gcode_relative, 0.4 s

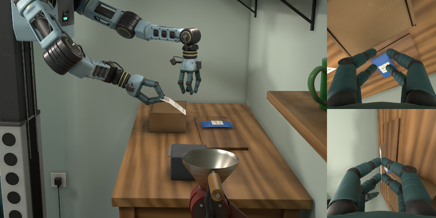R 495 -105 165, 91 3 -42, -42 -2 -91, 0, tips 18 -6 130, 19 5 131, -19 5 130, -19 -6 130. L 599 84 156, 0 1 -100, 44 90 1, 17, tips 19 17 131, 19 -17 131, -19 -17 131, -19 17 131. Base. Camera 654 -1688 524, -9 97 -25, 100 9 0

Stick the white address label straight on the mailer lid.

T1 G91 G1 X-5.5 Y88.0 Z-0.4
T2 G91 G1 X0.3 Y0.7 Z-0.3 A0.0 B0.0 C0.0 S17.3
